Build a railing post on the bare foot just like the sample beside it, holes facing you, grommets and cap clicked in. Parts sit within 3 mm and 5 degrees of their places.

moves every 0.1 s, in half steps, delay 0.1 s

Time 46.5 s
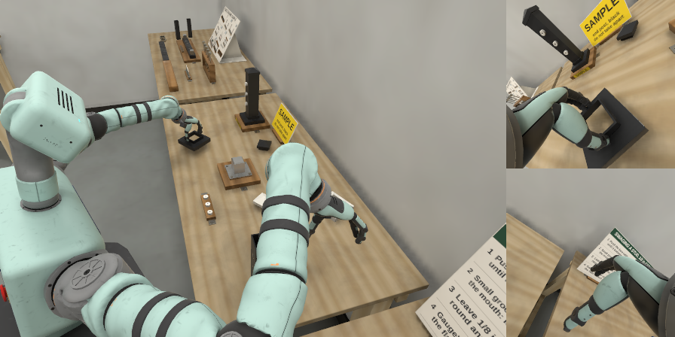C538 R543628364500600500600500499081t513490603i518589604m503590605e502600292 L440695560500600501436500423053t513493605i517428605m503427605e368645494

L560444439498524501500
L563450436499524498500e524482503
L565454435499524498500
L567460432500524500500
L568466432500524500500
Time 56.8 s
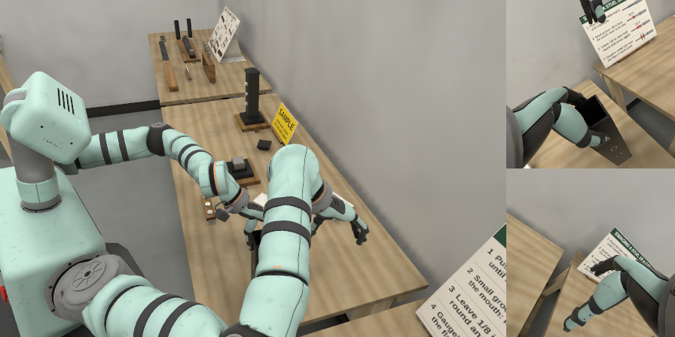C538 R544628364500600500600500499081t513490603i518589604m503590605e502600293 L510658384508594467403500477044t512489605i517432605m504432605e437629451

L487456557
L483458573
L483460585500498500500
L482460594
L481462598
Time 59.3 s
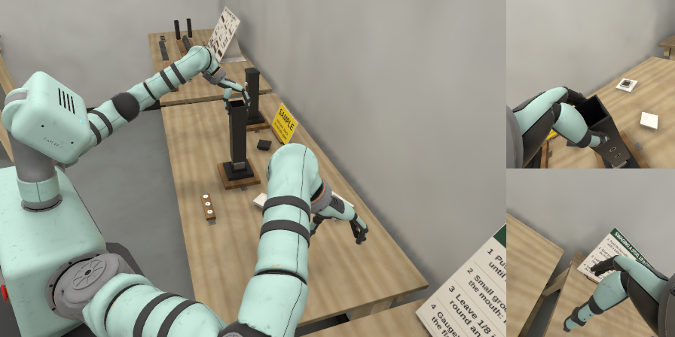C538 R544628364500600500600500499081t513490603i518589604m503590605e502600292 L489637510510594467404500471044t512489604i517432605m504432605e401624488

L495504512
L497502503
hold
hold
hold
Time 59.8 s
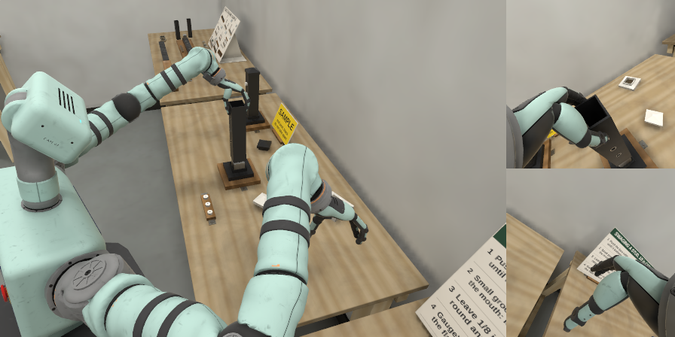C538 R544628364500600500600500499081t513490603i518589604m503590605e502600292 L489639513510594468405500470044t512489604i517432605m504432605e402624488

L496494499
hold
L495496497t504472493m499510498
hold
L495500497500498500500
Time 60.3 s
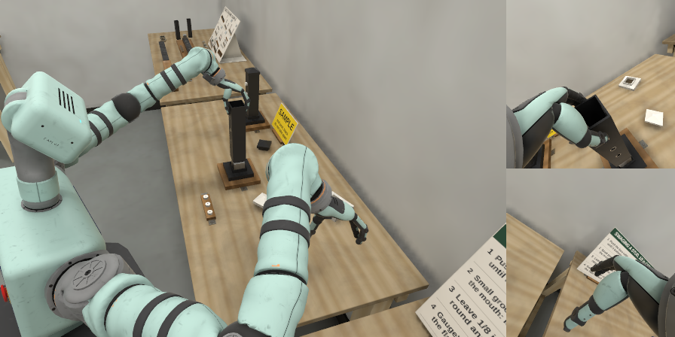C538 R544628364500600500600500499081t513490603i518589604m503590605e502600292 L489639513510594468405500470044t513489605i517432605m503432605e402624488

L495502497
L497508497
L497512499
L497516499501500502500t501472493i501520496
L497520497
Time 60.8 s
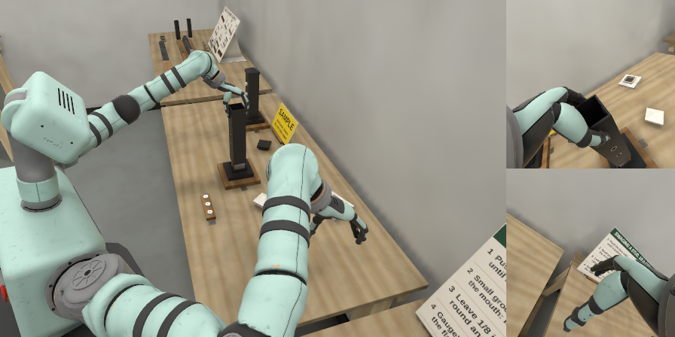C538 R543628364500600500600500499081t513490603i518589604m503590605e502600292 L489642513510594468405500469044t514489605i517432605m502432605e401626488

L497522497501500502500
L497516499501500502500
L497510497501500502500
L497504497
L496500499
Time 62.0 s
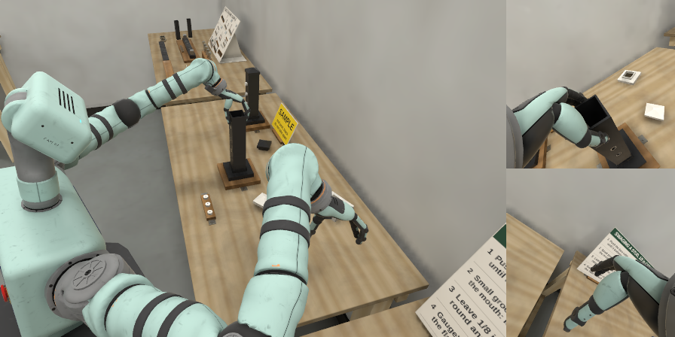C538 R544628364500600500600500499081t513490603i518589604m503590605e502600292 L489648513508595469405498469044t512489605i518432605m503432605e400630489

hold
hold
L493510498499500498500
L493522498499500496500
L496520499
L496512499t502479496i499515498m501508499
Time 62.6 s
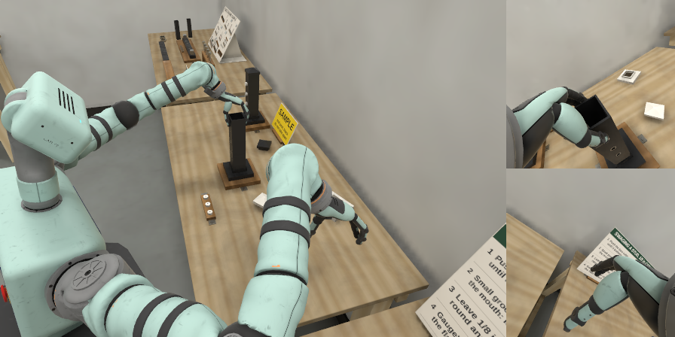C538 R544628364500600500600500499081t513490603i518589604m503590605e502600292 L488651513510594469405500469044t512489605i518432605m503432605e399632490

L497504497t501493500i500505500m500503500
Lt500501500i500499500m500499500
Lt500501500i500499500
Lt500501500i500498500m500498500
Lt500502500i500498500m500498500
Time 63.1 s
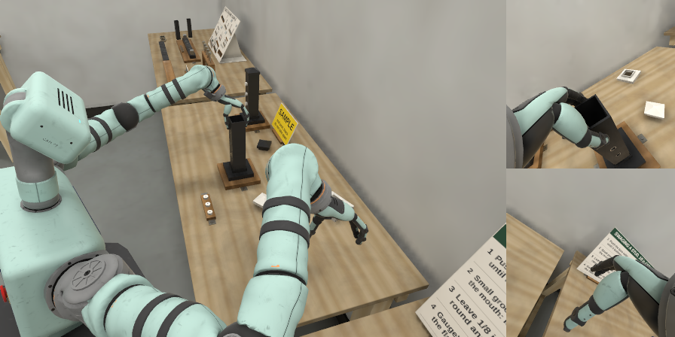C538 R543628364500600500600500499081t513490603i518589604m503590605e502600292 L488653513510594468405500469048t512491605i518430605m503430606e398633490

Lt500507500i500495500m500494500
Lt500510500i500489500m500489500
Lt500513499i500488500m500486499
Lt500509500m500491500
Lm501497500
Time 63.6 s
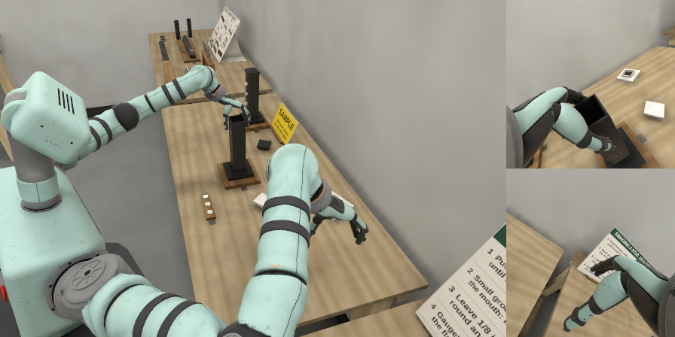C538 R543628364500600500600500499081t513490603i518589604m503590605e502600292 L488654513510594468405500469068t512500605i518420606m503419606e398633490

hold
Li499500500
hold
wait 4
L496496501
hold
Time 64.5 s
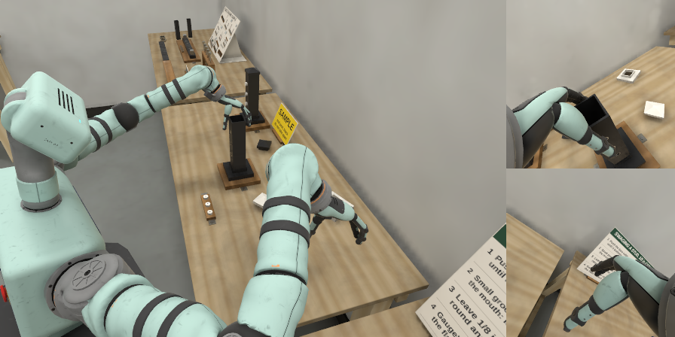C538 R543628364500600500600500499081t513490603i518589604m503590605e502600292 L488654513510594468405500469077t512506605i517416605m504416606e398633490

L497498499
hold
L497492499
L497472499
L497452497t500498500i500502500m500502500
L498432486501504497500t500493500i500508500m500508500
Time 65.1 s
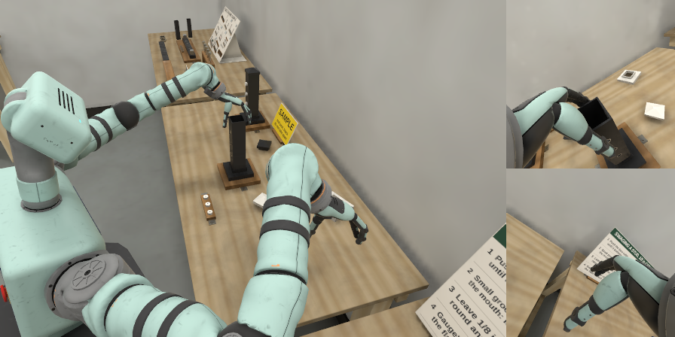C538 R543628364500600500600500499081t513490603i518589604m503590605e502600292 L488650513510594468405500469077t512505605i517416605m504416606e399632489

L500426468504508499500t500489500i500511500m500511500
L506450439506518498500t500490500i500511500m500511500
L508482413508530498500t500491500i500511500m500512500
L500508410510534499500t500491500i500511500m500512500
L490526417510534499500t500491500i500511500m500511500
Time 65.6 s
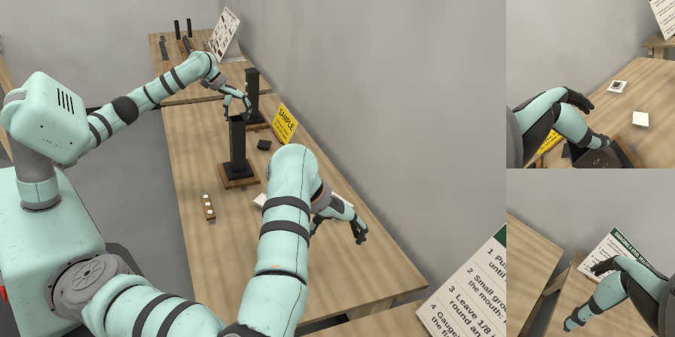C538 R543628364500600500600500499081t513490603i518589604m503590605e502600292 L490639498507596472401503486048t512492605i517432606m504431606e400627489

L479544429510534497500t500491500i500505500m500506500
L470560440510534497500t500500499i500503499m500502499
L461572451510534497500t501491498i500508498m500505498
L456578462510534499500t500497500i500501500m500501500
L453584471510534499500t501491499i500504500m500502500
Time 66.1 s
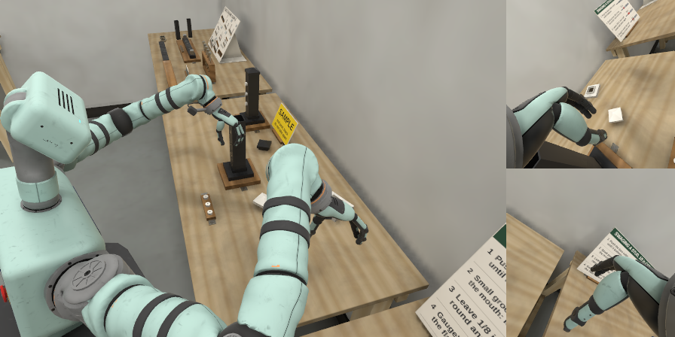C538 R543628364500600500600500499081t513490603i518589604m503590605e502600292 L483655482502598482402505518028t513482604i517443604m504441604e393639491

L452586475510534499500t500500501i500497501m500499501
L452586482510534499500t500501500
L450586487510534499500
L448586489510534499500
L450584489510534499500
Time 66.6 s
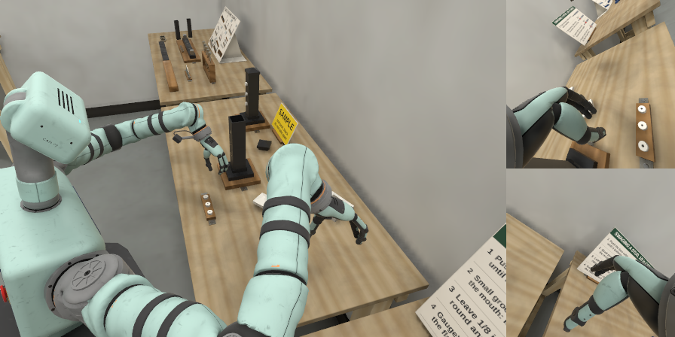C538 R543628364500600500600500499081t513490603i518589604m503590605e502600292 L470679477500600493413503548027t513481604i517441605m504441605e382654491

L455580489508532499500
L460572492508526499500
L473556496506516500500
L486538496502508499500
L495520497500504500500
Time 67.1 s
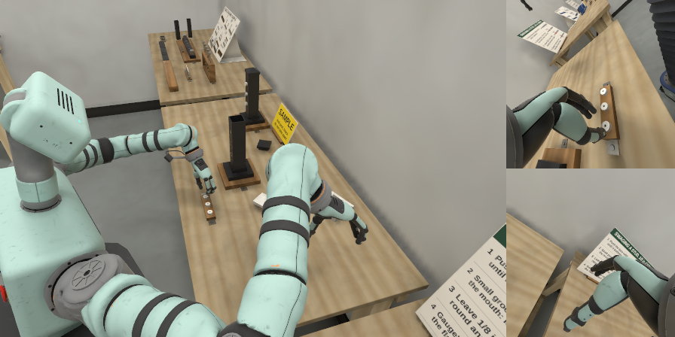C538 R543628364500600500600500499081t513490603i518589604m503590605e502600293 L460698475500600500426500567028t513481604i517441605m504441605e374665487

hold
hold
hold
hold
L498508501
L498518501
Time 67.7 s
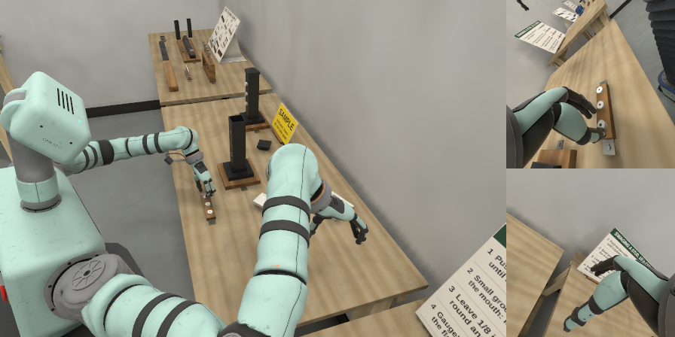C538 R543628364500600500600500499081t513490603i518589604m503590605e502600293 L460700475500600500427500568028t513481604i517441605m504441605e373666487

L497520499
L497516499
L499508498
hold
hold
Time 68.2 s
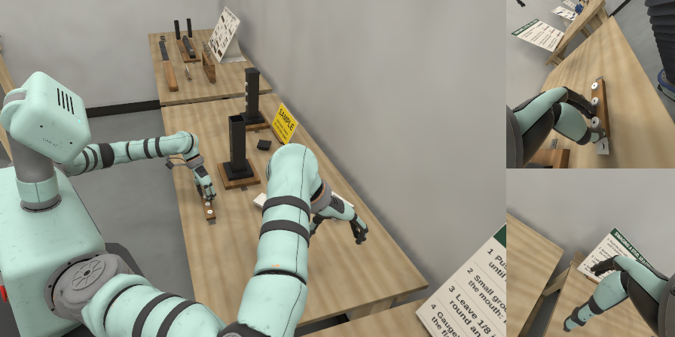C538 R543628364500600500600500499081t513490603i518589604m503590605e502600293 L460705475500600500427500568027t513481604i517441605m504441605e373669485

L498498501
hold
Li501499500m499499500
L498498501
Lt500495500i500505500m500505500
L500498500i500505500
Li500505500
Lt500496500i500506500m500505500
Lt500497500m500505500
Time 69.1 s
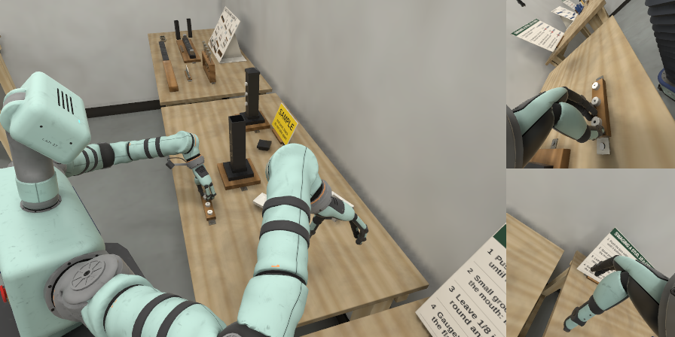C538 R543628364500600500600500499081t513490603i518589604m503590605e502600293 L461705475500600500427500568019t513476604i518445605m504446605e374669485

Lt500497500i500506500m500505500
Lt500496500i500507500m500506500
Lt500501500i500507500m500500499
L496500501t500497499i500503499m500502499
Lt500491497i499505497m500503498
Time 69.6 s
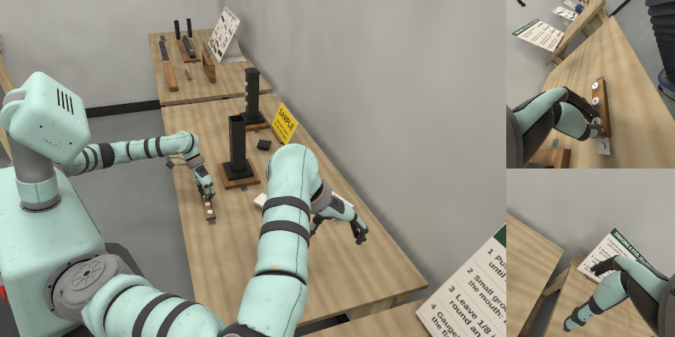C538 R543628364500600500600500499081t513490603i518589604m503590605e502600293 L461705475500600500427500568013t513476605i518451607m503450606e374669485

Lt501485495i499507496m500505498
Lt501485495i499509496
Lt501487496
hold
Lm501505498
hold
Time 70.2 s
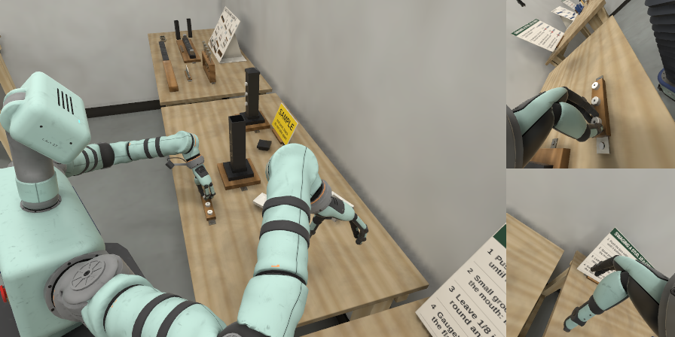C538 R543628364500600500600500499081t513490603i518589604m503590605e502600293 L461705476500600500427500568010t513473604i518451605m503450605e373669485

hold
L498472501501500497500
L499448504504502494500
L501448510510504484500t500491498i499506498m500504499
L502458518515508474500
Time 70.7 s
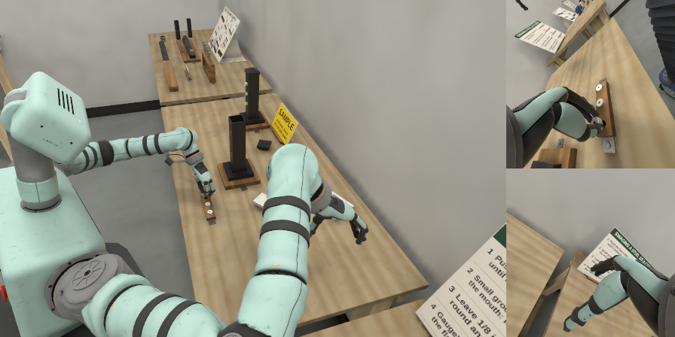C538 R544628364500600500600500499081t513490603i518589604m503590605e502600293 L461700476502600502427500568010t513473604i518451605m504450605e373666487

L503464522518510471500
L504466524519510469500m500504498
L505468523519510469500
L505468523519508469500
L505468523519508469500
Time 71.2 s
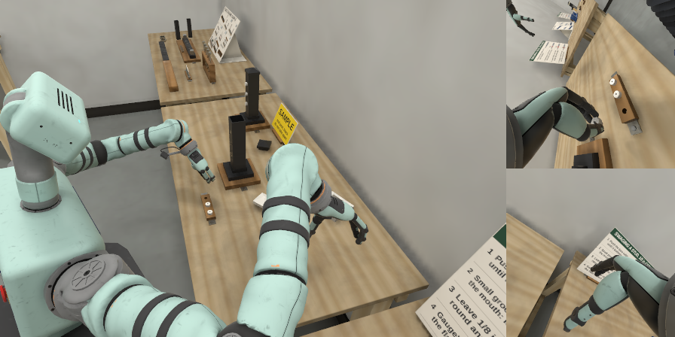C538 R543628364500600500600500499081t513490603i518589604m503590605e502600293 L463690483529594516434507575011t513474604i517451605m503450605e367668486

L504470524519510469500
L504470524519510469500
L505470523521510468500
L505470523521508468500e498530480
L505470523519508469500t500489497i500507498
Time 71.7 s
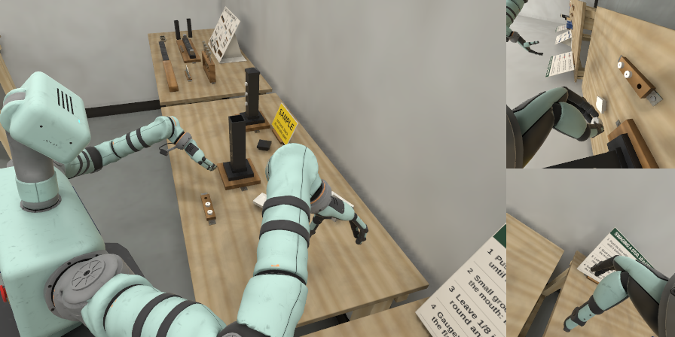C538 R543628364500600500600500499081t513490603i518589604m503590605e502600293 L466681490558577529444511582011t513474604i517451605m503450605e363673483

L506470525519510469500i500506498
L506472525519510469500t500490497
L506470525521508468500
L506470525521508468500
L505470523519508469500
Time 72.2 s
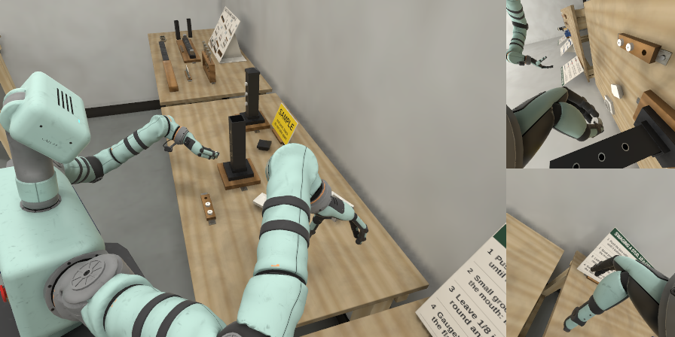C538 R543628364500600500600500499081t513490603i518589604m503590605e502600293 L469673498580550535455510589011t513474604i518451605m503450605e363679478

L506472525519508469500
L509472527521510468500
L508470525521510468500
L507472523520508471500
L509474522517506474500
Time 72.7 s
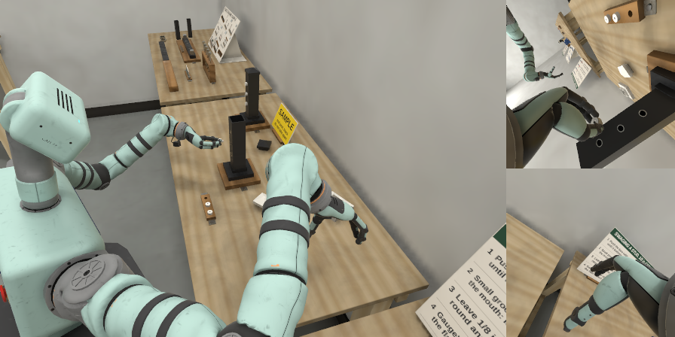C538 R543628364500600500600500499081t513490603i518589604m503590605e502600293 L471664505593517533466504594011t513474604i518451605m503450605e369684474

L517480520511504482500
L524488515507502489500
L515492508
L503496501501500497500
L497496499
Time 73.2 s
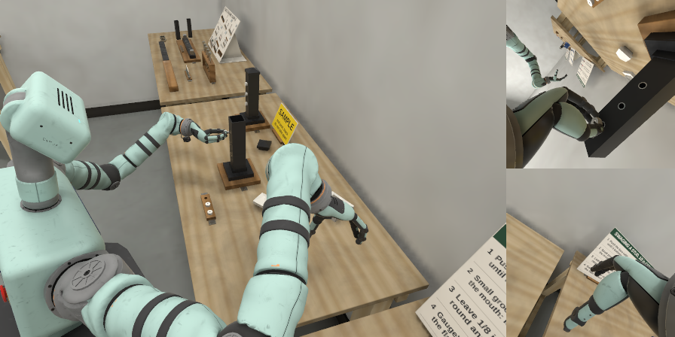C538 R544628364500600500600500499081t513490603i518589604m503590605e502600293 L476660510595500530470500595011t513474604i518451605m503450605e378683474

hold
hold
L499496498
L501496497
L504496499
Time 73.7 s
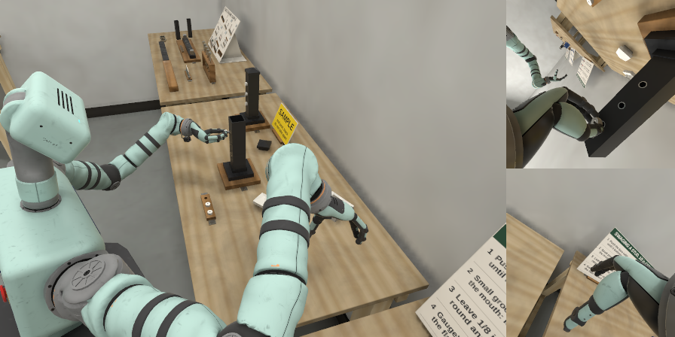C538 R543628364500600500600500499081t513490603i518589604m503590605e502600293 L476660509595499530470500595011t513474604i518451605m503450605e378683474

L504498501
L504498501
L504496501
L507496502
L509498501
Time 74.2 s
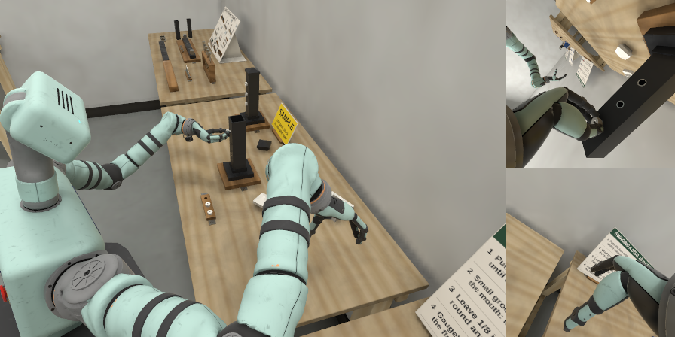C538 R543628364500600500600500499081t513490603i518589604m503590605e502600293 L478660510595499530470500596011t513474604i518451605m503450605e379683474

L504498501
L500496500
hold
hold
Lt501493498i500504499m500503499
Lt500498500i500501500m500501500
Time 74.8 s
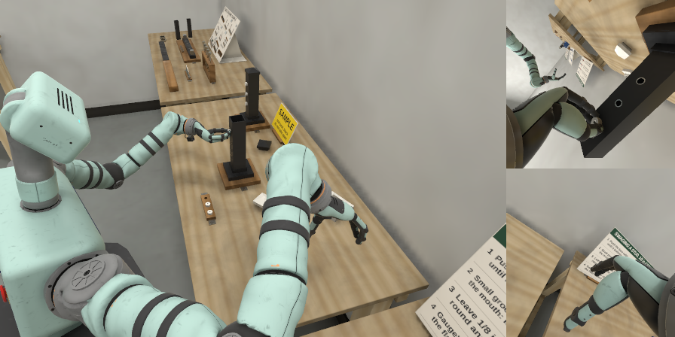C538 R543628364500600500600500499081t513490603i518589604m503590605e502600293 L480660510595499530470500595011t513474604i518451605m503450605e381682474

Lt500501500i500499500m500499500
Lt500501500i500499500m500499500
Lt500502500i500498500m500498500
Lt500502500i500498500m500497500
Lt500506500i500493500m500493500
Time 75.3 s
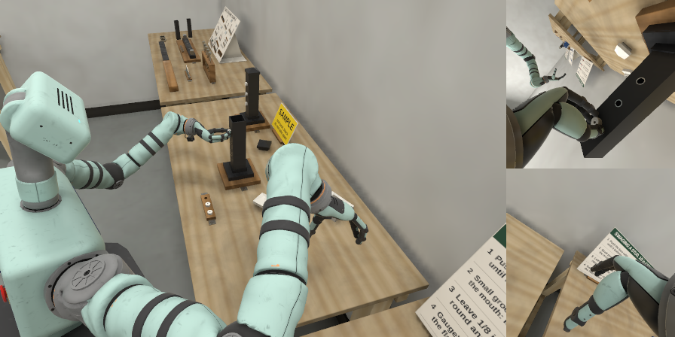C538 R543628364500600500600500499081t513490603i518589604m503590605e502600293 L480660510595499530470500595015t513476605i518449606m503448606e381682474

Lt500504500i500493500
hold
Li500497500
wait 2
L496496499
L486496496
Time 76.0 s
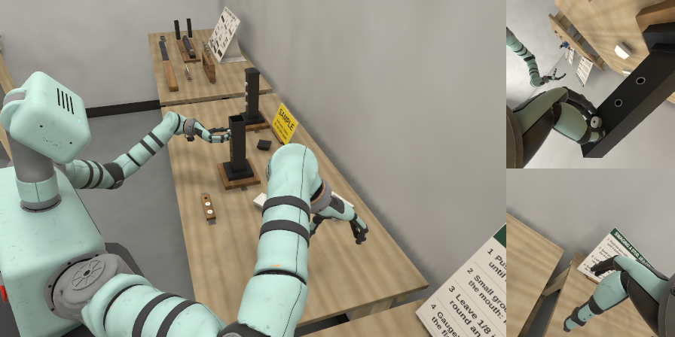C538 R543628364500600500600500499081t513490603i518589604m503590605e502600293 L480660510595499530470500595026t513480605i518441606m503442606e381682474

L479494492499500503500
L484494495
hold
hold
Lt500496500i500504500m500504500
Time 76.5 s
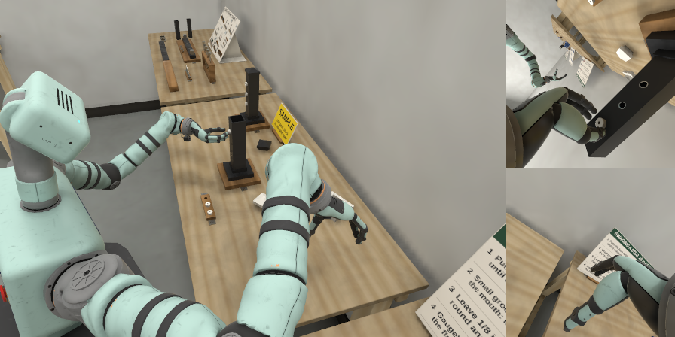C538 R543628364500600500600500499081t513490603i518589604m503590605e502600293 L477660509595501530470500595026t513480605i518441606m503442606e378683474

Lt500494500i500506500m500506500
Lt500494500i500506500
Lt500495500i500506500m500506500
Lt500495500i500506500m500506500
Lt500495500i500506500m500506500
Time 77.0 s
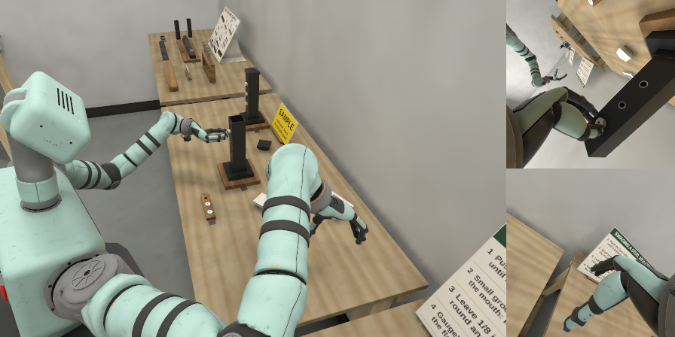C538 R543628364500600500600500499081t513490603i518589604m503590605e502600293 L477660510595501530470500595014t513474605i518448606m503448606e378683474

Lt500495500i500507500m500506500
Lt500495500i500507500m500506500
Lt500495499m500505499
L504496501t500495500
L511496503t500495498i499505498m500503498
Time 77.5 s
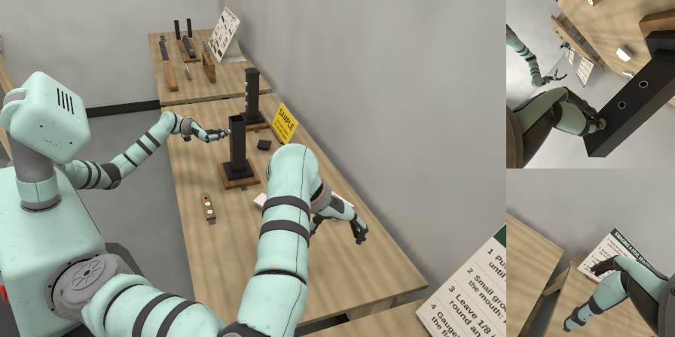C538 R543628364500600500600500499081t513490603i518589604m503590605e502600293 L477660510595501530470500595000t513467605i518456606m503457606e378683474

L514498504t502484493i498511495m501506497
L514498504t502482492i498512495
L518498503t505470483i498519489m501509495
L522498503t507465478i498522486m501510493
Lt507466479i497522486m501511494
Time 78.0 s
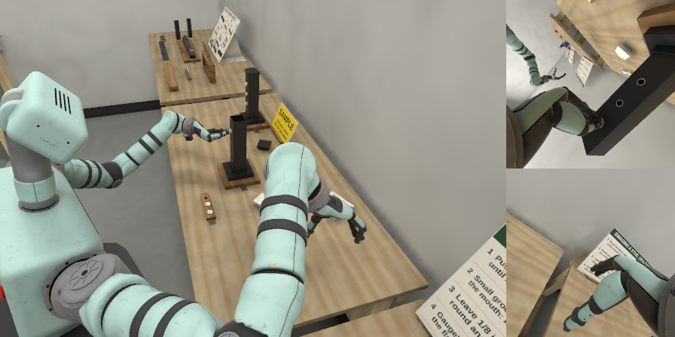C538 R543628364501600500600499499081t513490603i518589604m503590605e502600293 L478659511595500530470500595000t511465604i518462604m504461604e380682475

Lt506472484i498517490m501508496
Lt505477489i498513493m501507497
Lt505482492i499510495m501505498
L516498497t504487495i499507497m500503499
L496498493t503492497i499504498m500501499
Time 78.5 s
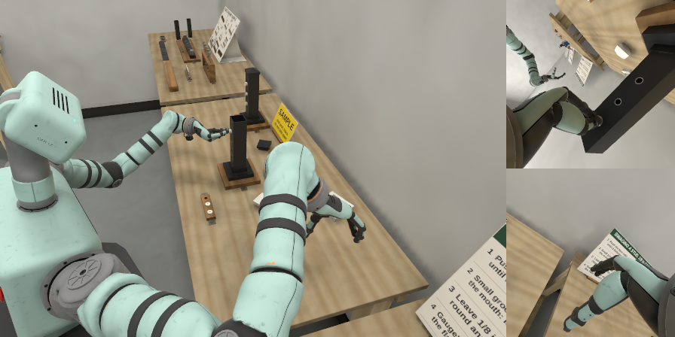C538 R542628365501600500600499499081t513490603i518589604m503590605e502600293 L479659511595500530470500595000t511462603i517464603m504462604e381681475

L473498488t503494498i500499500m500498501
L462506479497502511500t503499500i501494502m500494502
L459512469495504525500t503509501i501485503m500490501
L469518464494504533500t503516501i501481502m500480502
L482522464493504536500i501485500m500485500
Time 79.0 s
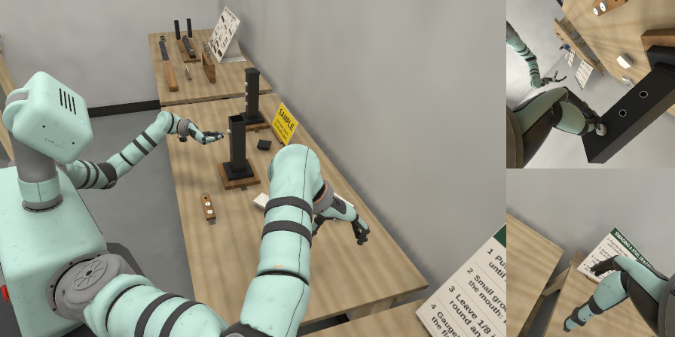C538 R544628364500600500600500499081t513490603i518589604m503590605e502600292 L473662507595510529471499596000t510465604i518459605m503456605e373683475

L490524463491504537500i500488499
L495524464491504537500t500505500m500497499
L493524464491504538500
L491524465493504538500i500498500
L491522465493504536500
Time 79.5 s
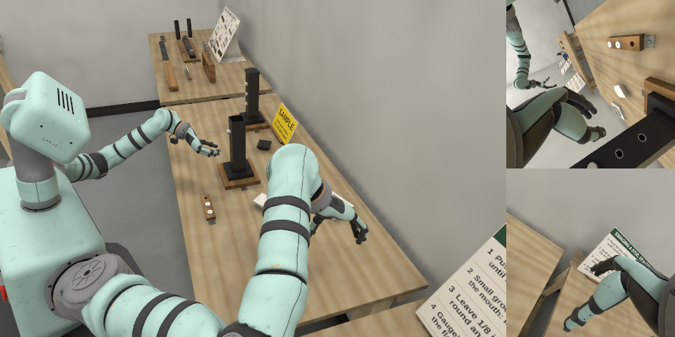C538 R544628364500600500600500499081t513490603i518589604m503590605e502600293 L470670497586544524474497597027t513481605i518441606m503441605e366675482

L493522464491506537500
L495524464491504537500
L495524464491504537500
L493522464491504537500
L493524464493504536500
